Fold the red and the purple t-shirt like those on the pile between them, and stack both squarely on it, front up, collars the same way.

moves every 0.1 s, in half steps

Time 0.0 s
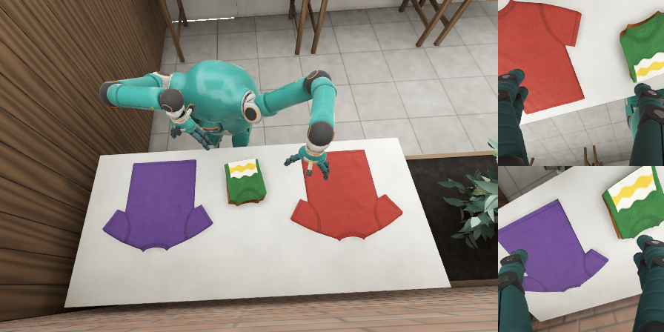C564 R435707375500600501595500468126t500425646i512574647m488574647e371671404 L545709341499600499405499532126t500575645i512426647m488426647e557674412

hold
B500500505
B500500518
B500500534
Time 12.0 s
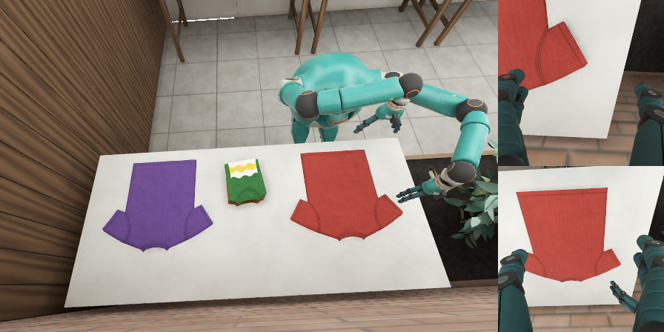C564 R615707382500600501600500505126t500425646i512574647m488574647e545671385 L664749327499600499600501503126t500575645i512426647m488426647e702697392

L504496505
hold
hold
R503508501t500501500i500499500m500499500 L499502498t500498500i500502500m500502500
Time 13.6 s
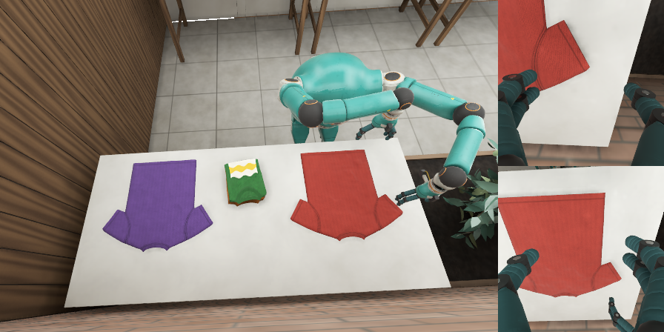C564 R622729387500600501600500505102t500440645i512559647m488559647e548678381 L663757326500600500600500504103t500561645i512441646m488441646e702700390

R513544510t500505500i500495500m500495500 L497516497t500497500i500505500m500505500
R513544510499500498500t500504500i500495500m500495500 L495516498t500497500i500505500m500505500
R513544510t500506500i500495500m500495500 L495518498t500493500i500505500m500505500
R513546510t500507500i500495500m500495500 L495518498t500497500i500504500m500504500
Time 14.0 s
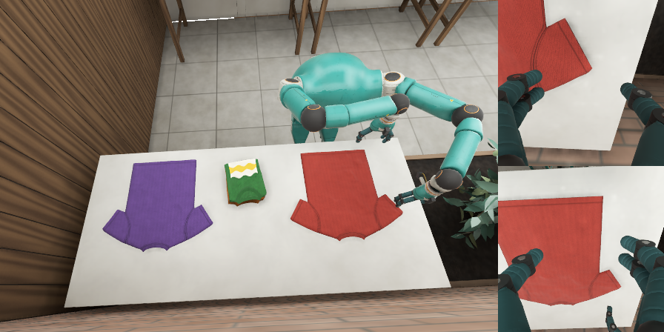C564 R624739389500600501600500505091t500446645i512554647m488554647e551681378 L662761325499600500600501504092t500556645i512447646m488447646e701701389

R513546510t500505500i500495500m500495500e514510497 L497518497t500493500i500505500m500505500
R513544510t500506500i500495500m500495500 L497518497t500497500i500504500m500504500
R513544510i500495500m500495500 L496516500t500493500i500506500m500506500
R513544510500502500500t500505500i500495500m500495500 L495516498t500498500i500504500m500504500
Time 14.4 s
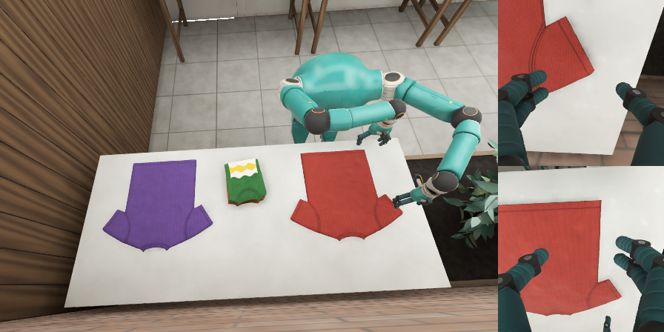C564 R627747391500600501600500505080t500452646i512549647m488549647e554685377 L661764325499600500600501504083t500552645i512452646m488452646e701703389

R513544510t500504500i500495500m500495500 L495518498t500497500i500505500m500505500
R511542511t500501500i500495500m500495500 L497518497t500498500i500504500m500504500
R511542511t500504500i500495500m500495500 L497516497t500493500i500505500m500505500
R511542511t500506500i500495500m500495500 L495514498t500496500
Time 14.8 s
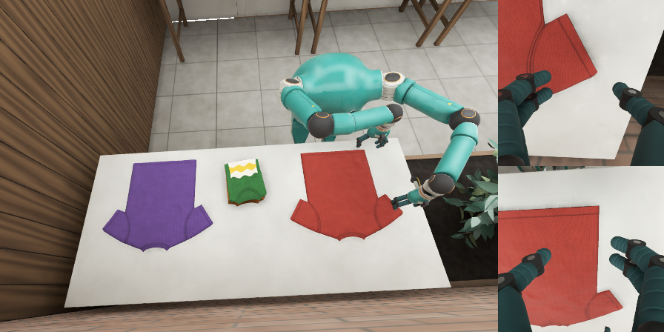C564 R629758394500600501600500504069t500456646i512542647m488542647e558689376 L660768324499600500600501504071t500546646i512458646m488458646e700705388

R512540508t500506500i500495500m500495500 L496516500t500493500i500505500m500505500
R512536508t500504500i500495500m500495500e517510500 L497516499t500497500e494498496
R512536508t500505500i500495500m500495500 L497514497t500495500i500505500m500505500e494498496
R510534509t500505500i500495500m500495500 L495510498500500500500t500495500i500504500m500504500
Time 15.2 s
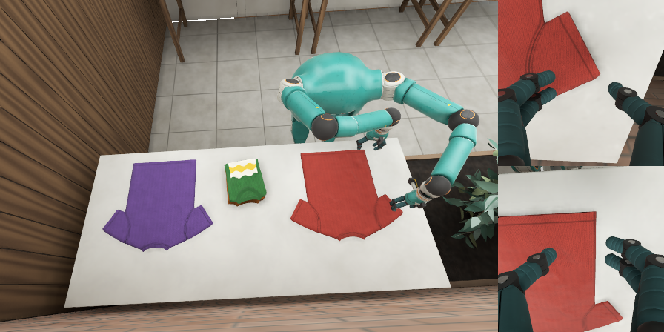C564 R632766396500600501600500504057t500462646i512537647m488537647e562692376 L659771324500600500600500504061t500541646i512462646m488462646e699705387

R507532508t500505500i500495500m500495500 L497514499t500495500i500505500m500505500
R507530506t500505500i500495500m500495500 L497512499t500495500i500504500m500504500
R507528508t500505500i500495500m500495500 L497510499t500495500i500505500m500505500
R507524506t500505500i500495500m500495500 L497508499t500495500i500504500m500504500
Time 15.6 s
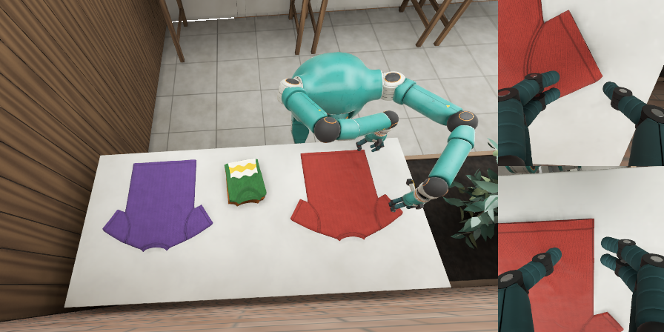C564 R633773397500600501600500504046t500468646i512531647m488531647e565696375 L658774324500600500600500504050t500535646i512467646m488467646e699706386

R506520504497500499500i500498500m500498500 L497508499
R503512503t500512497i500491498m500491498 Lt500487497i500510498m500510498
R503504501500500500500t500502500i500498500m500498500 Lt500498500i500501500m500501500
R500500500t500509498i500492499m500492499
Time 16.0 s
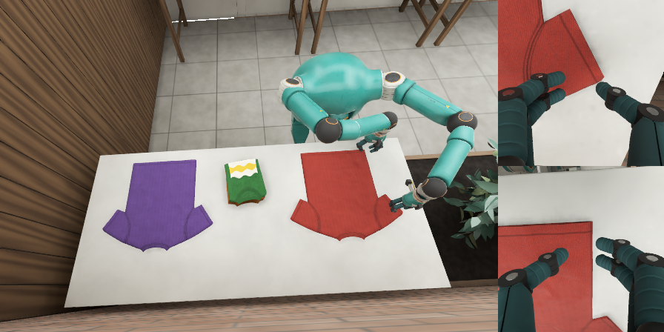C564 R634775398500600500600500504032t500476644i512525646m488525646e567697375 L658775324500600500600500504036t500527644i512473646m488473646e699707386

Rt500496501i500502501m500502501
L502502499
R497512499 L504512500
R494524500 L507524501
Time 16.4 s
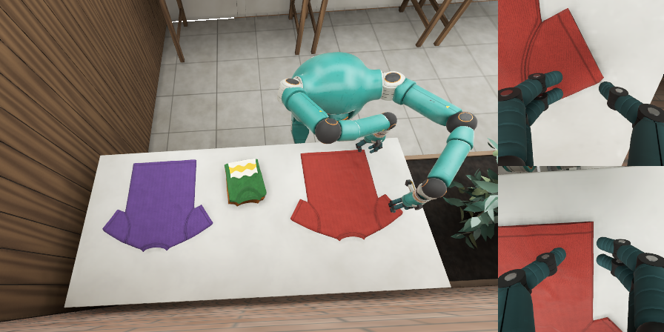C564 R634777398500600500600500504037t500473645i512527647m488527647e567697375 L659776324500600500600500504043t500531645i512470646m488470646e699707386

R494528500 L507528501
R494524500 L505526502
R496522500 L503520501
R498518501 L503518501
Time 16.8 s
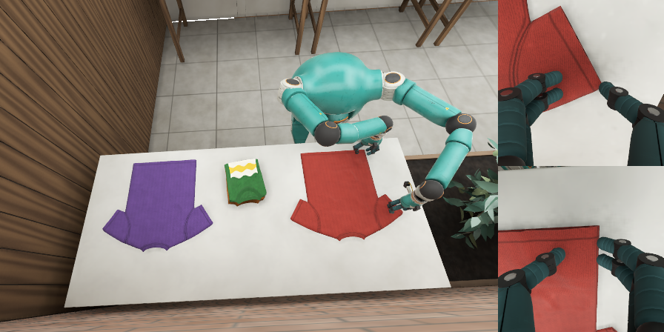C564 R632781398500600500600500504038t500472645i512527647m488527647e566700374 L660781324500600500600500504043t500531645i512470646m488470646e700710386

R498514501 L502516499
R500512500e503500501 L500512500
R500512500 L500510500
R500510500 L500510500
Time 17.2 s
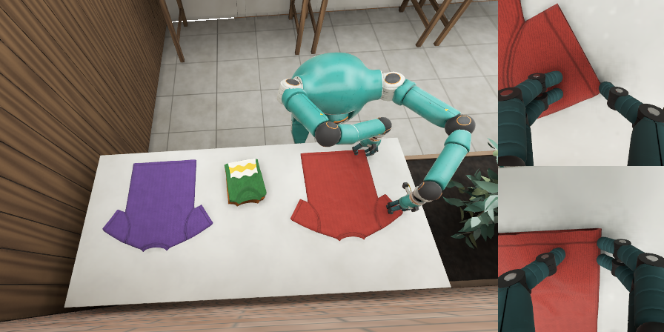C564 R632784398500600500600500504038t500472645i512527647m488527647e567701374 L660784324500600500600500504043t500531645i512470646m488470646e700711386

R500506500 L500508500
R500504500
hold
hold
hold
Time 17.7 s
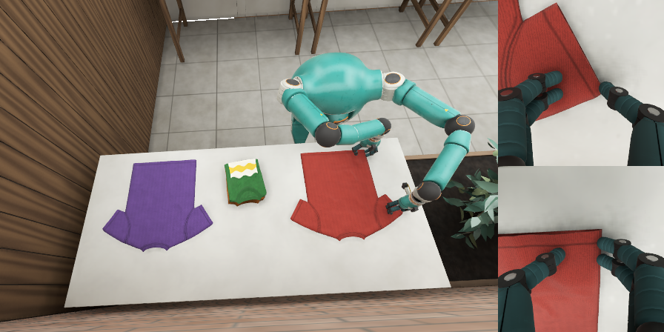C564 R632785398500600500600500504038t500472645i512527647m488527647e567702374 L660785324500600500600500504043t500531645i512470646m488470646e700712386

R500504500 L500504500
R498506501 L498506501
hold
Rt500499501
hold
R500504500t500498501
Rt500499501i500499500m500499500
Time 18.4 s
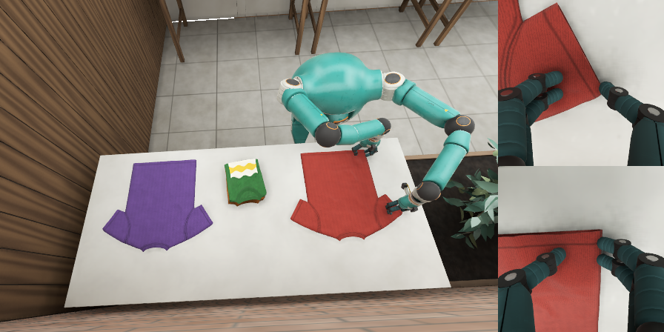C564 R632785398500600500600500504037t500473645i512527647m488527647e567702374 L660786324500600500600500504043t500531645i512471646m488470646e700712386

R497504499t500507498i500494498m500494498 L497504499t500491498i500506499m500506499
Rt500516495i500487496m500487496 Lt500481495i500513497m500514497
R496504500t500526489i500479493m500479493 L496502500t500471489i500522494m500522494
Rt500528486i500477492m500477492 Lt500471486i500525491m500525491
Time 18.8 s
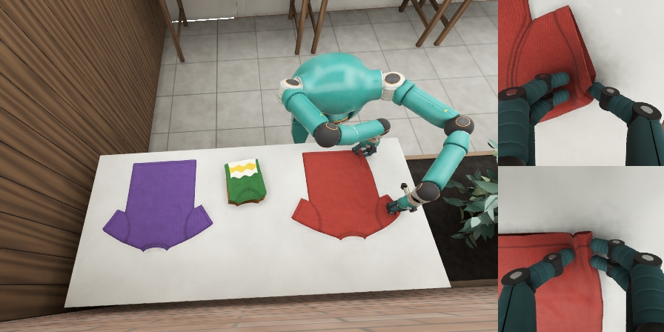C564 R632786398500600500600500504018t500483642i512518644m488518644e567702373 L659786324500600500600500504022t500518642i512479644m488479645e700712385

R497500499t500518492i500484495m500484495 L496500500t500483493i500517495m500517495
R496500500t500508498i500491498m500491498 L496500500t500494499i500508498m500508498
R496500500t500502501i500496500m500496500 L496500500t500500502i500503500m500503500
R496500500t500493505i500503502m500503502 L496500500t500509506i500496503m500496503
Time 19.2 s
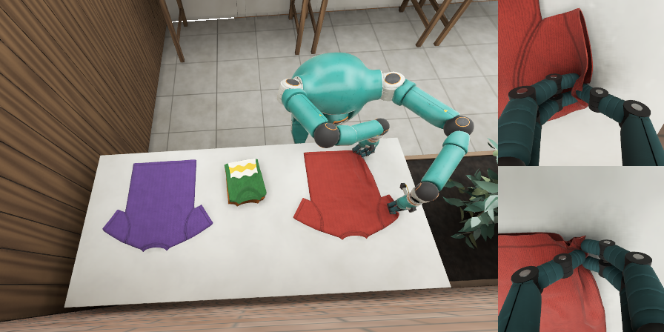C564 R631786398500600500600500504000t500496638i512508643m488509643e566702373 L658786324500600500600500504000t500503638i512491642m488491642e699713385

R496500500t500486507i500509504m500508504 L494500500t500516508i500491504m500491504
Rt500487507i500508504 L496500500i500492504m500492504
R497502499t500489505m500505502 L496500500t500508503
R496502500t500494503i500501501m500501501 L496502500t500500501i500499502m500500501e493494494
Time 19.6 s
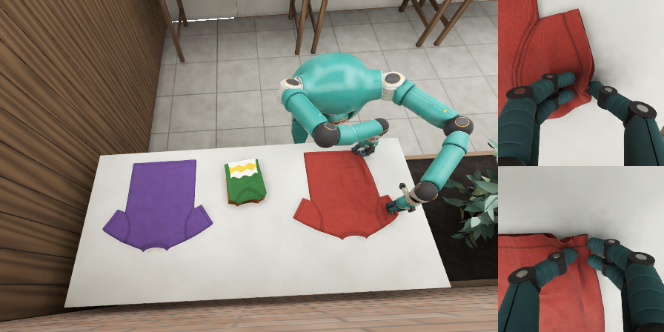C564 R630786398500600500600500504012t500486644i512516647m488515646e565702373 L657786324500600500600500504016t500518645i512485646m488484646e699712385

R493504499t500506498i500493497m500493498 L496502500t500490497i500505499m500506498
Rt500515494i500486495m500486495 L494502500t500479491i500514495m500515495
R496504500t500500501i500497500m500498500 Lt500471483i500522489m500523489
Rt500504499i500496499m500496499 L496502500t500476485i500521490m500521490
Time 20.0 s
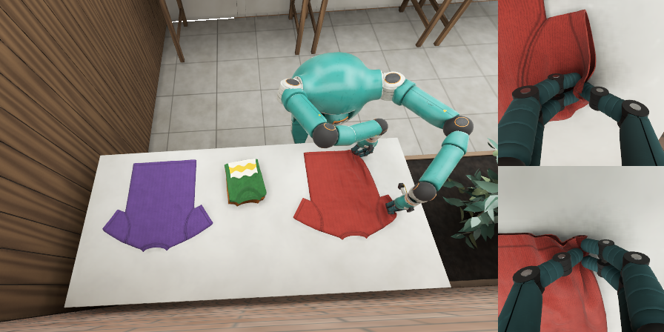C564 R629786398500600500600500504000t500493642i512508644m488508644e565702373 L656786324500600500600500504000t500504640i512493643m488493644e698712384

R496500500t500514493i500488495m500488495 L495500498t500479487
Rt500525484i500479489m500478489
R496502500t500523485i500480490m500480489 L496500500m500519490
Rm500481490 L496500500t500479487i500519490
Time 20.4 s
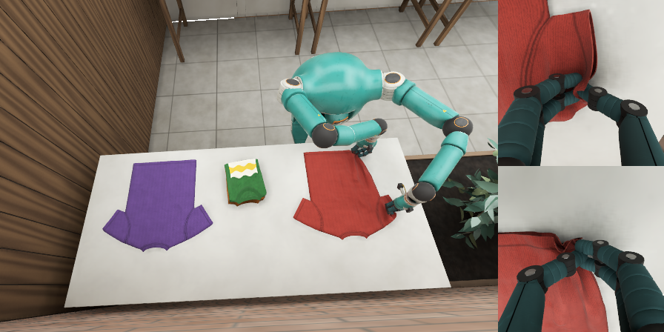C564 R628786398500600500600500504000t500499640i512501642m488504643e564702373 L655786324500600500600500504000t500503640i512493644m488493644e697712384

Rt500520486m500481490
hold
Rt500521486i500485492 Lm500520490
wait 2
Rm500481490
Lt500479486
hold
Rt500521485i500485491m500480489
hold
R497502499 L500498500
R496496500 L498492501
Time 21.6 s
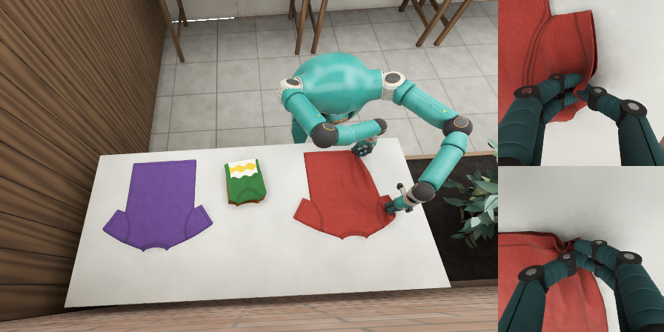C564 R628786398500600500600500504000t500499641i512500642m488503644e564701372 L655786324500600500600500504000t500503641i512493644m488493644e697712384

R496490500 L496484500
R496484500t500520486i500485491m500482490 L496476500
R496482500i500484491 L494474500
R496482500 L494476500
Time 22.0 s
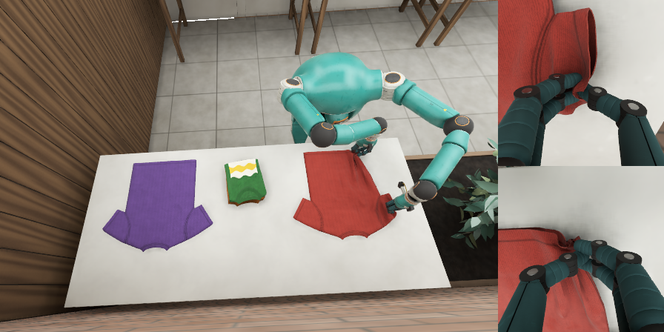C564 R627783397500600500600500504000t500501640i512500642m488501643e562700372 L654782324500600500600500504000t500503641i512493644m488493644e697710384

R496486500 L496480500
R498492501t500520486 L497488499
hold
hold
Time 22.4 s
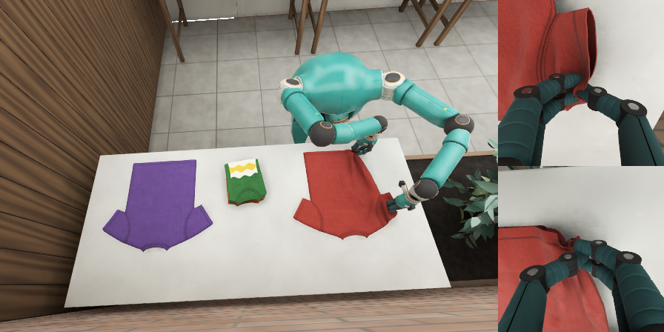C564 R627781398500600500600500504000t500501640i512500642m488501643e561699373 L653778324500600500600500504000t500503641i512493644m488493644e697709384

R500500500m500482490
L498498501
R498496501 L494484500
R497494499t500521486m500482489 L487468501
R497494499 L485462500
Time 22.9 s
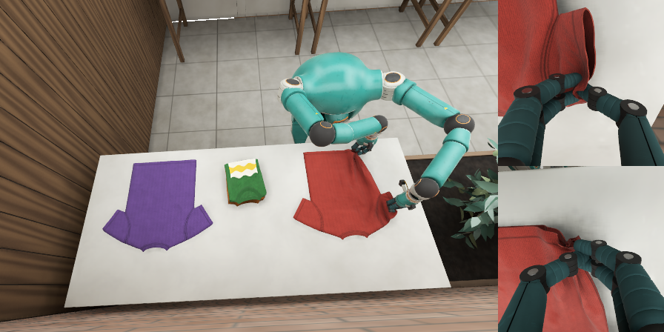C564 R626780397500600500600500504000t500501640i512500643m488500644e561698373 L652775324500600500600500504000t500503641i512493644m488493644e696707384

R496494500 L482464499
R496494502t500521485i500483490 L480466499e483480496
R496494502m500481489 L480468499e481478495
R496494500 L480468499
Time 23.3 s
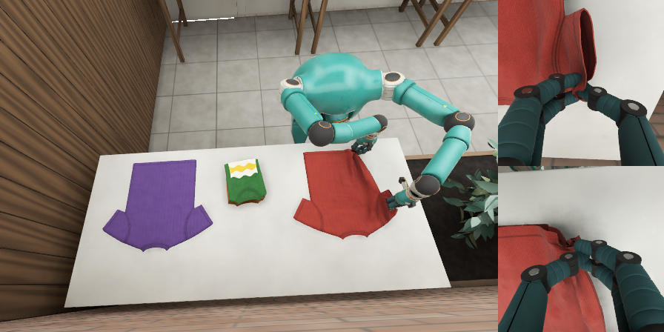C564 R626779398500600500600500504000t500502641i512500643m488501644e560698373 L648767324500600500600500504000t500503641i512493644m488493644e693703383

L478470500
R496496500500500496500i500482490 L476474499501500497500
R494496500500500494500e482490499 L474474500
R493496499500500494500 L472472500501500497500
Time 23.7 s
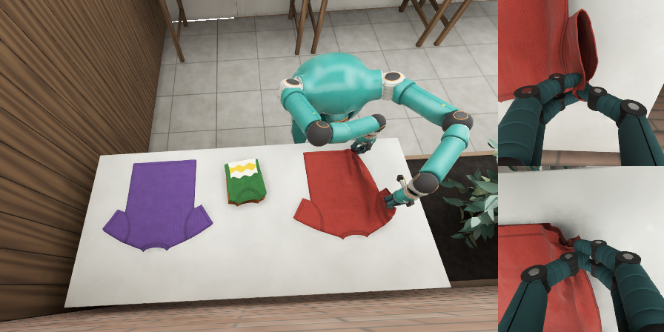C564 R624778397502600500600498504000t500501641i512500643m488500644e558697372 L643761323501600500600499504000t500503641i512493644m488493644e689701382

R496496500500500494500t500522484 L471472499500500496500
R494496500501500493500 L471474499
R493498499501500491500 L469474498498500496500
R493498499501500491500m500481488 L470478499500500496500
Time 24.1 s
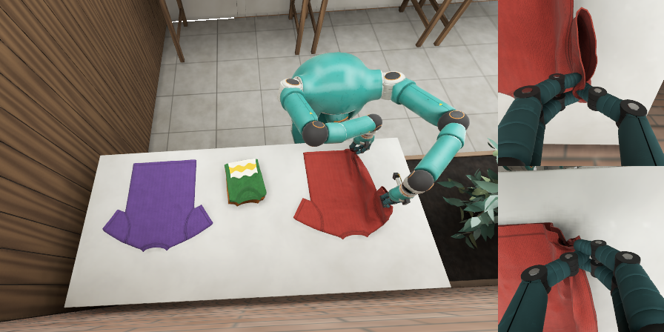C564 R623777397508600500600492504000t500501641i512500643m488500644e553696372 L636755323504600500600496504000t500503641i512493644m488493644e682698380

R491498499500500494500 L468482500500500496500
R492498501500500494500 L467488498
R494500500501500493500 L467492498500500496500
R493500499501500493500 L467498498500500496500
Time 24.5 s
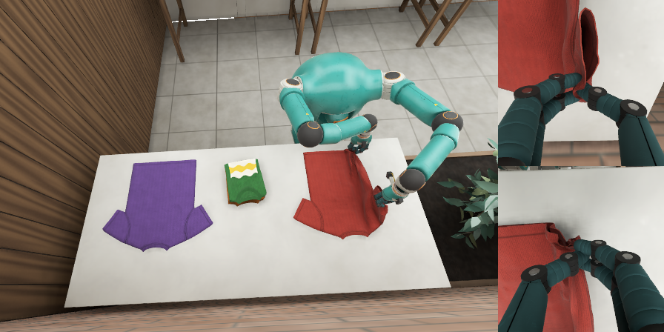C564 R622777398513599501599487504000t500501641i512500643m488500644e549697371 L629752323507600500600493504000t500503641i512493644m488493644e675697379

R493500499501500491500 L467504498500500496500
R493500499501500491500 L467508498500500496500e463498493
R493502499499500492500 L465512499500500494500
R492502501499500492500 L463516500500500494500
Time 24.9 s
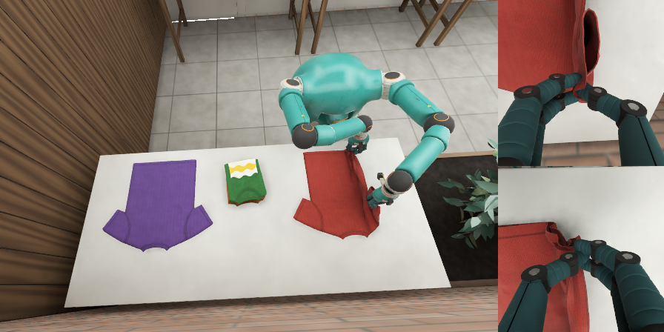C564 R620777397520598501598480504000t500502641i512500643m488500644e544698370 L622754322511599501599489504000t500503641i512493644m488493644e667697377

R491502499501500491500 L463518500500500496500
R491502499501500493500 L465520499500500496500
R493502499501500493500 L465520499500500494500
R493504499501500491500 L465522499500500494500
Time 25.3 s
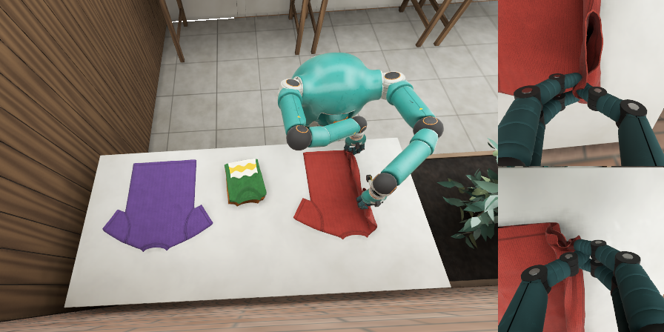C564 R619777397525597501597475504000t500502641i512500643m488500644e539699369 L615757322514599501599486504000t500503641i512493644m488493644e658700375

R493504499499500492500 L467522498500500496500
R491504499499500492500e478502500 L467524498500500496500
R491504499501500491500e477504501 L467526498500500494500
R491504499501500491500e474506500 L465530499500500494500
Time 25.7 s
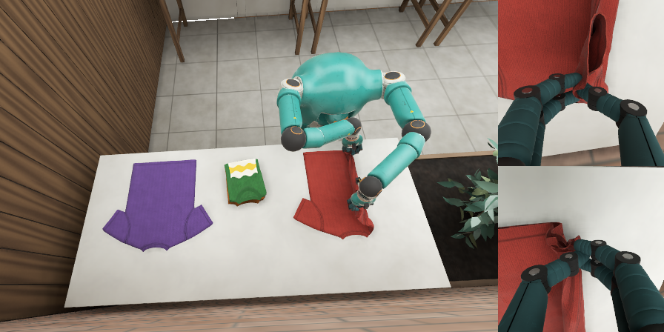C564 R617778397532595501595468504000t500502641i512500643m488500644e533700369 L607763322519598501598481504000t500503641i512493644m488493644e648703374

R491506499501500491500 L465534499500500496500
R493508499501500491500 L467534498500500496500
R493508499500500489500t500520485i500483490 L470534499500500494500
R493506499501500491500 L474532500500500494500
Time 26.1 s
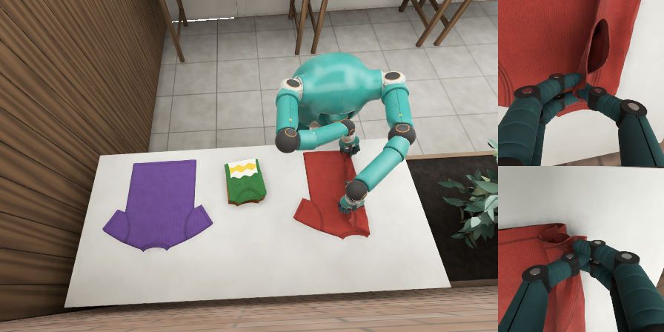C564 R616779397539592501592461504000t500503640i512499643m488498643e528703369 L600770322523597501597477504000t500503641i512493644m488493644e638709375

R493506499501500491500m500483490 L476530499500500494500
R493506499499500492500 L478526498
R494508500500500494500 L480524499498502496500
R496506500500500496500 L484522498498500496500
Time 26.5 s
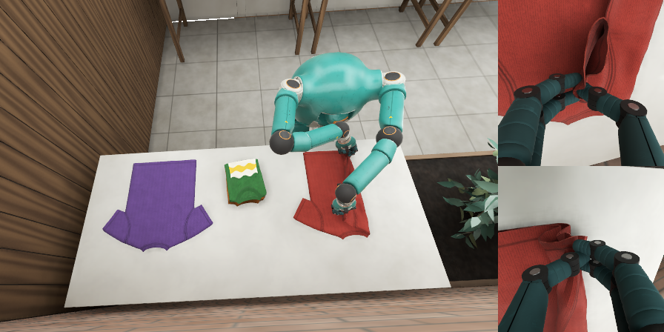C564 R614781397544590502590456504000t500503640i512499643m488498643e523706369 L595776322527596501596473504000t500503641i512493644m488493644e630715376

R495506498500500496500 L484520498500500496500
R493506499500500494500 L484518498
R494506500500500494500 L487518499500500496500
R496506500500500494500 L491518499
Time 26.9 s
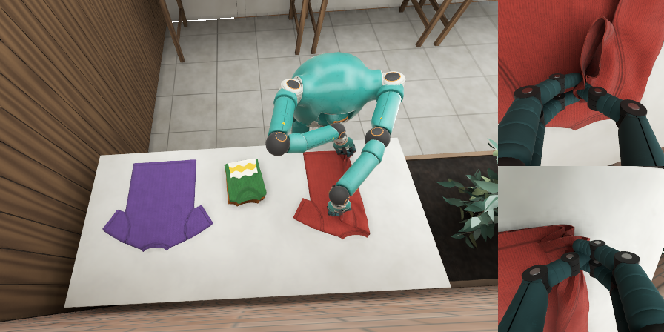C564 R613782397548588502588452504000t500503640i512499643m488498643e520709369 L592780321530596501595470504000t500503641i512493644m488493644e620720379

R496506500500500496500 L492514501498500496500
R498504501501500497500 L496506500499500498500
R500502500
hold
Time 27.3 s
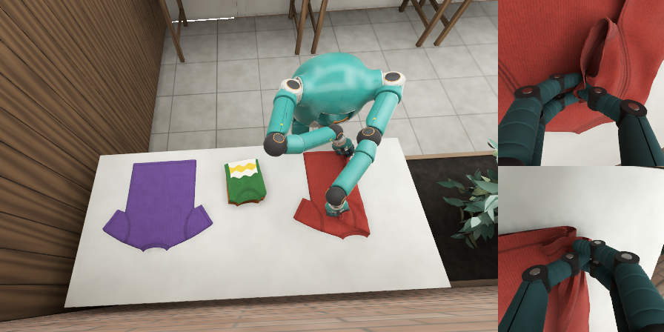C564 R613783397550587502587450503000t500503640i512499643m488498643e518710369 L591782321531595501595469504000t500503641i512493644m488493644e616724382

hold
hold
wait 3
R504498500499500503500 L511490500501500502500
R507496501500500506500 L522478500500500504500
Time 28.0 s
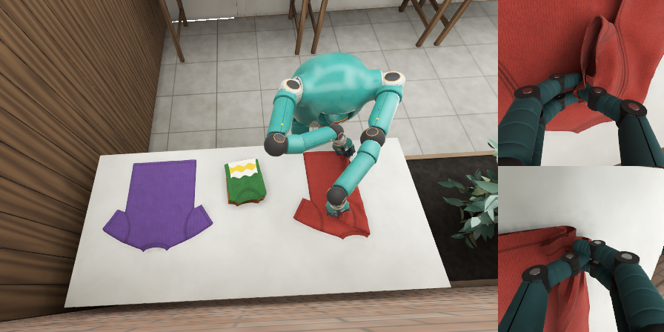C564 R613782397549587502587451503000t500503640i512499643m488498643e519710369 L592781321530595501595470504000t500503641i512493644m488493644e619722380

R511494500500500511500 L532470500499500507500e580446468
R513494501500500511500 L536468503501500508500
R513494501500500511500 L540466503501500508500
R513496501499500513500 L540466503501500508500
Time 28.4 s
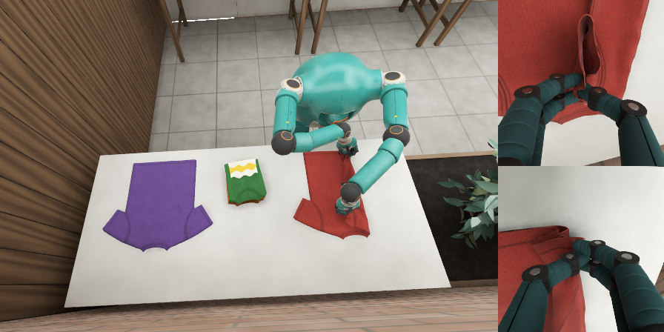C564 R616781397541591502591459503000t500503640i512499643m488498643e525706369 L600774322525597501597475504000t500503641i512493644m488493644e636711375

R514498503499500513500 L542468502499500509500
R516498502501500513500 L544468502499500509500
R516500502501500513500 L546466501501500508500
R518500501499500513500 L546466501501500508500
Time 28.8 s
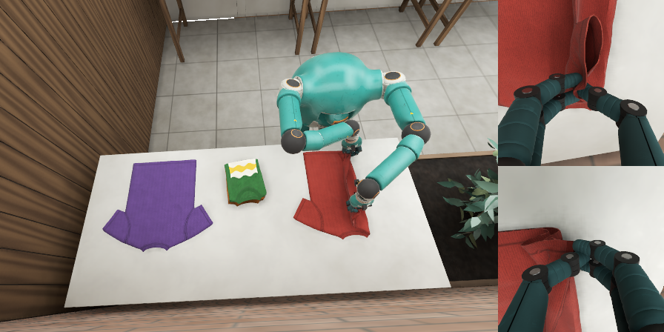C564 R619781397532595501595468504000t500503640i512499643m488498643e535703368 L610767322519598501598481504000t500503641i512493644m488493644e651705374

R518500501499500513500e545484504 L548468502501500508500e559472506
R518502501501500513500e543486504 L550468501501500508500
R518502501499500513500t500520486i500484491m500484490 L548470502499500507500
R518502501498500512500t500514490i500489494m500489493 L546474503499500507500
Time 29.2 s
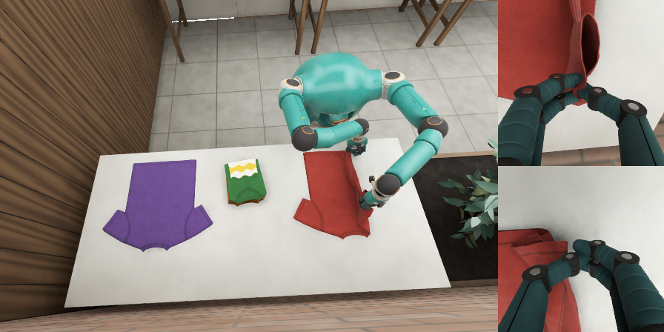C564 R622781397522598501597478504000t500503640i512499643m488498643e544700369 L620760323513599500599487504000t500503641i512493644m488493644e664700376

R518502501500500511500t500509494i500493497m500493497 L546480503501500508500
R516502502501500513500t500503497i500498499m500498499 L546486501501500508500
R516504502499500513500t500498500i500502501m500502501 L543494500501500508500
R514506503498500512500t500493503i500506503m500506503 L541504501500500506500
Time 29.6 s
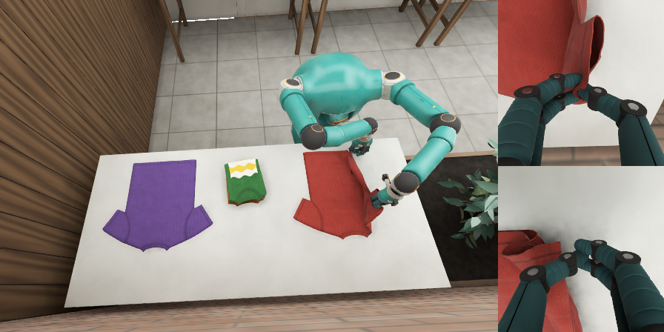C564 R626782398513599500599487504000t500500641i512501644m488500644e553700370 L630758323506600501600494504000t500503641i512493644m488493644e675699378

R512508502500500511500 L539514501500500506500
R511510500500500511500t500494502i500505502m500505502 L539524501500500506500
R511510500500500511500t500494502i500505502m500505502 L537528500498500505500
R509510501500500511500 L530526501498500505500e532506511
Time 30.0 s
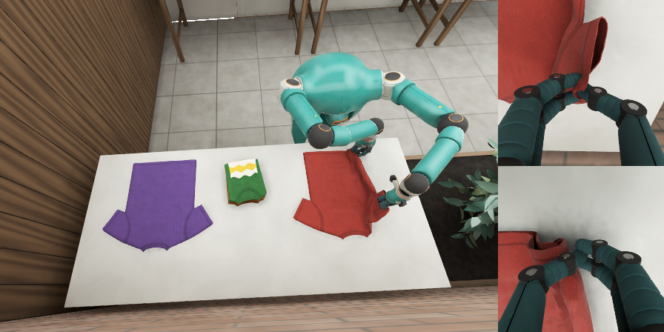C564 R628784398505600500600495504000t500499641i512502645m488501645e560701372 L638763323502600500600498504000t500503641i512493644m488493644e684702380

R507508501499500509500t500503498i500498499m500498498 L526522500500500504500
R503506501t500514491i500488493m500488493 L522518500
R503506501t500522484i500481488m500481488 L515516500
Rt500521485 L511512500
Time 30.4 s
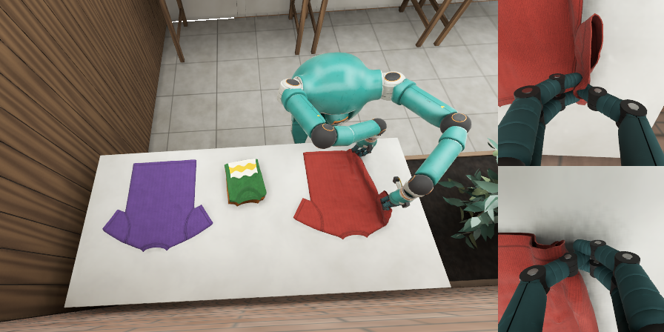C564 R629786398502600500600498504000t500502639i512499642m488498643e563702372 L642767323500600500600500504000t500503641i512493644m488493644e689703381

R502502499t500519487i500485491m500485490 L506506500
Rt500509495i500494497m500494496 L503502501
Rt500494503i500506502m500506502
Rt500486505i500511504m500512504
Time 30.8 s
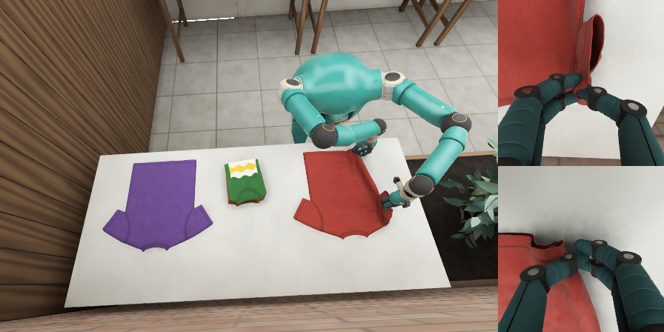C564 R629786398502600500600498504000t500501640i512502644m488501644e563702372 L643767323500600500600500504000t500503641i512493644m488493644e689703382

Rt500487505m500510503
hold
Rt500489504i500508502m500508502
R502500499i500505501
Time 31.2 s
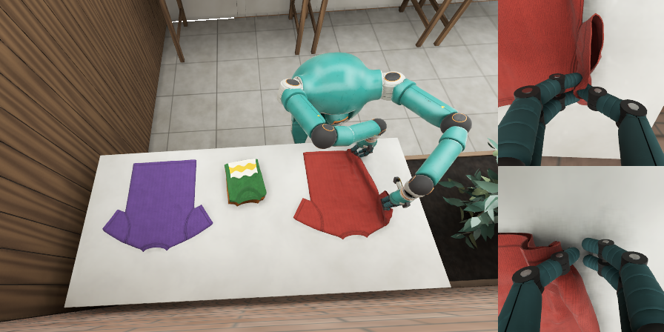C564 R629786398502600500600498504004t500489645i512510646m488510646e563702372 L643767324500600500600500504000t500503641i512493644m488493644e689703382

Rt500493501i500506500m500505500
R504502500t500494501i500504500
Rt500492501i500505500m500505500
R503502501t500493501
